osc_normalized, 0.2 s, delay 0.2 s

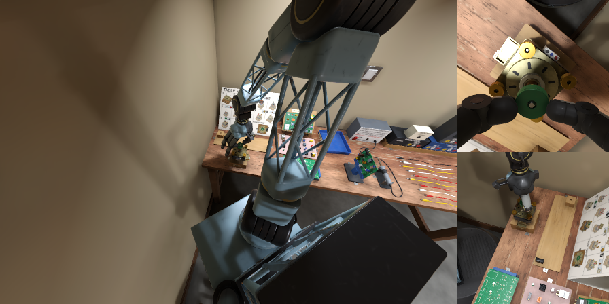R 466 -166 161, 0 0 -100, 11 99 0, 27, tips 0 -27 158, 30 94 177, 0 23 160, -30 95 176. Base. Camera 5 167 835, 53 -29 -80, -49 -87 0

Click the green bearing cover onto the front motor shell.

[0.000, 0.000, -0.020, 0.000, 0.000, 0.000, 0.84, 0.000, 0.000, 0.000, 0.000, 0.000, 0.000, 0.000, 0.000, 0.000, 0.000, 0.000, 0.000, 0.000, 0.000, 0.000]
